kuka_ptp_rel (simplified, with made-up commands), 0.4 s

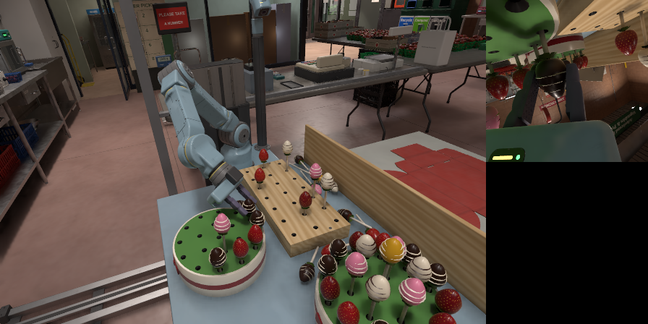R joints 62 39 53 98 21 38 -90, 630 -137 120, 61 51 -60, -59 80 9, 33. Torso joints 351. Base. Camera 1153 -314 556, -83 26 -50, 34 94 -7

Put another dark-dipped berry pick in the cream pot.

PTP_REL {A1 0.02, A2 0.13, A3 0.07, A4 0.00, A5 0.01, A6 -0.15, A7 -0.12}
GRIP(47.1)
